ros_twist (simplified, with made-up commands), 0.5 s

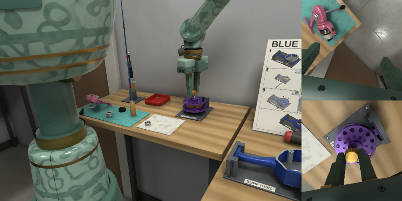R 273 -394 97, 0 1 -100, 55 -84 -1, 24. L 398 103 204, 0 0 -100, 0 100 0, 110. Base. Camera -516 -247 355, 94 1 -34, -1 -100 -7

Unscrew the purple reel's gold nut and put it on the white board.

right_twist: {linear: {x: -0.111, y: 0.144, z: -0.049}, angular: {x: -0.01, y: 0.01, z: -0.71}}
right_gripper: {position: 0.000}
left_twist: {linear: {x: 0.000, y: 0.000, z: 0.000}, angular: {x: 0.00, y: 0.00, z: 0.00}}
left_gripper: {position: 0.110}
cmd_vel: {linear: {x: 0.000, y: 0.000}, angular: {z: 0.000}}
